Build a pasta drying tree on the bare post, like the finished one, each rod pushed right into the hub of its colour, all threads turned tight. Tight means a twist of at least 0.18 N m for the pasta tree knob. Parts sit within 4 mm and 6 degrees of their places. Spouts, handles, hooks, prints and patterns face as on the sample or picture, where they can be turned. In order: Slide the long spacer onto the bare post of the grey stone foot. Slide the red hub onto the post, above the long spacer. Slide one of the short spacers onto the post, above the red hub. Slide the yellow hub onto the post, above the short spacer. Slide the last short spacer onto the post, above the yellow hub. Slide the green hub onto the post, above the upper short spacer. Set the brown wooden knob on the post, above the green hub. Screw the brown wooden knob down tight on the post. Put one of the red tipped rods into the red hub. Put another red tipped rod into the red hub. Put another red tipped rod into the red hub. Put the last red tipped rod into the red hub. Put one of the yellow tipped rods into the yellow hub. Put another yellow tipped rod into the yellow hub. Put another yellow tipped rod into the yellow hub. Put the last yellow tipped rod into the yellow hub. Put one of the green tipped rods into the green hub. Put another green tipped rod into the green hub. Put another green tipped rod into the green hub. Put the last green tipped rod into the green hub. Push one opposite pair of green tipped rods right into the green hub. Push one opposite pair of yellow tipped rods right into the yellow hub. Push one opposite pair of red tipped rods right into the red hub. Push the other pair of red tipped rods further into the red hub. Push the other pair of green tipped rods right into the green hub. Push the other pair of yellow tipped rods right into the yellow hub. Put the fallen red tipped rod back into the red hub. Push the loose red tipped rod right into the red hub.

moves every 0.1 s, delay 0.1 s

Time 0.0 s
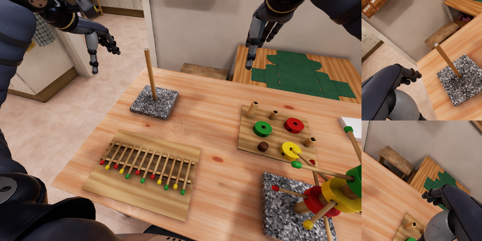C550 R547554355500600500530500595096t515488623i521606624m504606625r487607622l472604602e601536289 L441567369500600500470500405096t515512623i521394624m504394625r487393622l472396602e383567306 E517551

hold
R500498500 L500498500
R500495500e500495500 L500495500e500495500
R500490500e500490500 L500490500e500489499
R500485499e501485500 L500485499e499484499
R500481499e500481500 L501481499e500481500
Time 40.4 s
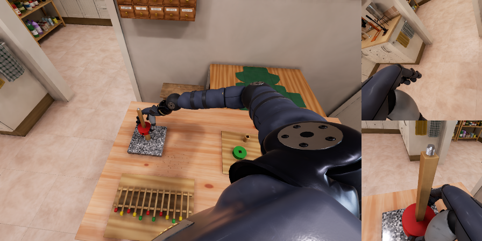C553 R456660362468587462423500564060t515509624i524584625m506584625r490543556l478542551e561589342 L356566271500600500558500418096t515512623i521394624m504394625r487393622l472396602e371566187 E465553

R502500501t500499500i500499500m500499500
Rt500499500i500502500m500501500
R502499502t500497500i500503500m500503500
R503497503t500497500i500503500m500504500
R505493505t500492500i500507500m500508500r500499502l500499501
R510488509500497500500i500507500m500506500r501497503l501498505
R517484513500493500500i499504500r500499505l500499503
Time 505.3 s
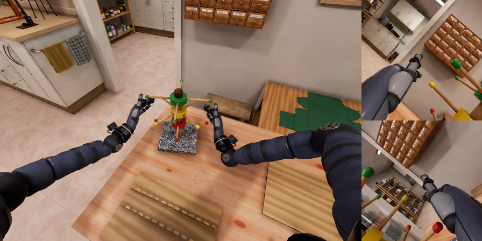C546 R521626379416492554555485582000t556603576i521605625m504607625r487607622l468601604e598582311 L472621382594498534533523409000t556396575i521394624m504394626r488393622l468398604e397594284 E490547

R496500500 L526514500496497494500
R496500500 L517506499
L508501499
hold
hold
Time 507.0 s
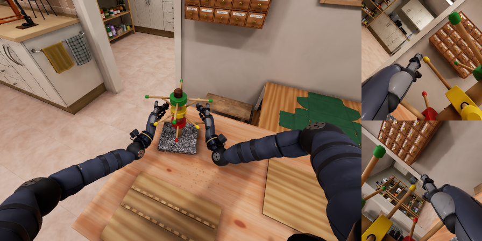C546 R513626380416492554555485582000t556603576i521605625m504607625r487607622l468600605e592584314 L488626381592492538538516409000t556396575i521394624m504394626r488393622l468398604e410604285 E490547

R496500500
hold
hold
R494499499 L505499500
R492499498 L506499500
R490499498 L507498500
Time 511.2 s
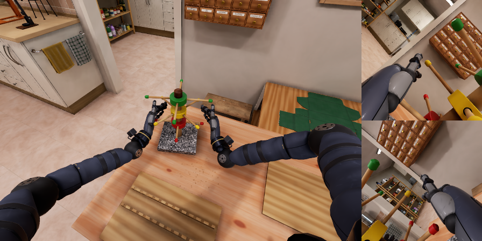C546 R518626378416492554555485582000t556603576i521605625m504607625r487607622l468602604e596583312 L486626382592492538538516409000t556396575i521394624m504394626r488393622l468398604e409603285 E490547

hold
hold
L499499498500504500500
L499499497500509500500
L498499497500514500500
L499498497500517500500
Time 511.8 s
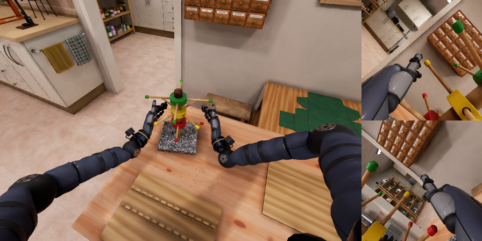C546 R519626378416492554555485582000t556603576i521605625m504607625r487607622l468602604e597583311 L486626381595492532532516407000t556396575i521394624m504394626r488393622l468398604e408601287 E490547

L500497498500518500500
L502497498500518500500
L502497499499516500500
L501498500499514500500
L501498500500509500500
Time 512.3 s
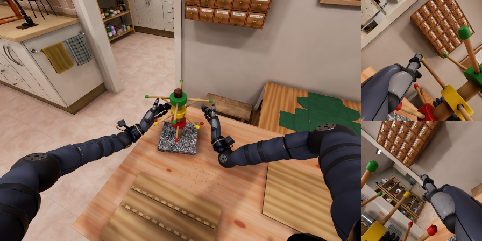C546 R519626378416492554555485582000t556603576i521605625m504607625r487607622l468602604e597583311 L486625379600492500501516401000t556396575i521394624m504394626r488393622l468398604e413591296 E490547

L501499500500505500500
L501499501
L502499502500501500500
L503500502
L503500502
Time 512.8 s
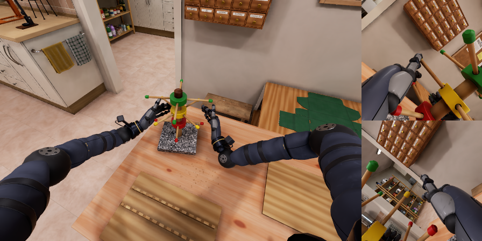C546 R519626378416492554555485582000t556603576i521605625m504607625r487607622l468602604e597583311 L487624379599492490492515402000t556396575i521394624m504394626r488393622l468398604e418590299 E490547

L502500502
hold
L501500500
L501500500
hold
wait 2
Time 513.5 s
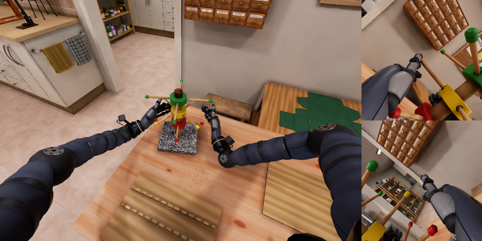C546 R519626378416492554555485582000t556603576i521605625m504607625r487607622l468602604e597583311 L488624380599492490491515402000t556396575i521394624m504394626r488393622l468398604e420590299 E490547

hold
L501500500
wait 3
R502499499 L496499500
R504499499 L491499499
R508498498e505494499 L482499499
R512497497 L473498499
R516496496 L464497499
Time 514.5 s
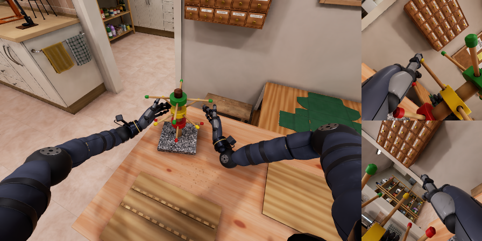C546 R521626377416492554555485582000t556603576i521605625m504607625r487607622l468602604e598582311 L484624379599492490491515402000t556396575i521394624m504394626r488393622l468398604e418590298 E490547

R518496495 L460498498
R519496496 L458498498
R519496496 L459498498
R517496496 L463498499
R514496496 L470498499
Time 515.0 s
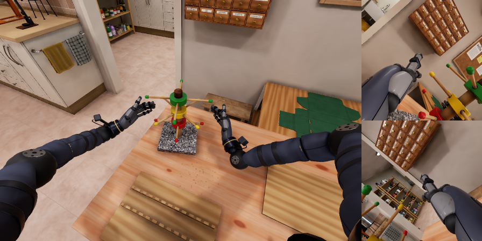C546 R530624375416492554555485582000t556603576i521605625m504607625r487607622l468602604e605578307 L465623379599492490491515402000t556396575i521394624m504394626r488393622l468398604e410588296 E490547

R509497498 L480499499
R505498499 L488499499
R503499500 L495500499
R501500500 L498500500
hold
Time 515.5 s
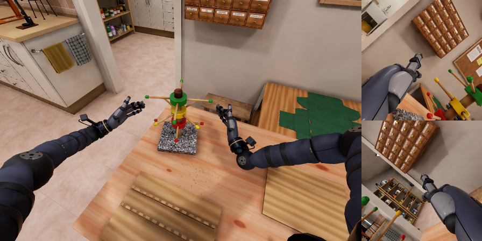C546 R535622374416492554555485582000t556603576i521605625m504607625r487607622l468602604e609577304 L452622378599492490491515402000t556396575i521394624m504394626r488393622l468398604e409589295 E490547

hold
hold
hold
hold
hold
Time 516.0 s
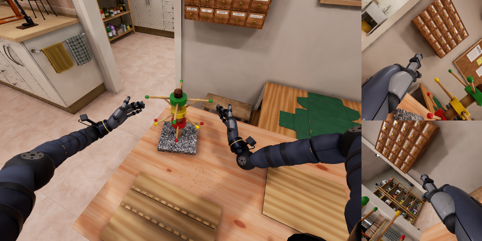C546 R535623374416492554555485582000t556603576i521605625m504607625r487607622l468602604e609577304 L452623378599492490491515402000t556396575i521394624m504394626r488393622l468398604e409589295 E490547

hold
hold
hold
hold
hold
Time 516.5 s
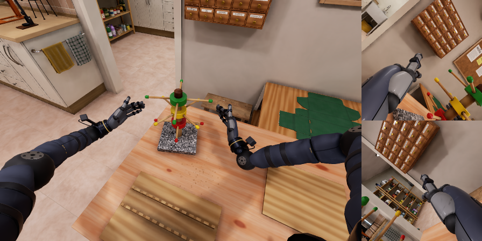C546 R535623374416492554555485582000t556603576i521605625m504607625r487607622l468602604e609577304 L452623378599492490491515402000t556396575i521394624m504394626r488393622l468398604e409589295 E490547

done
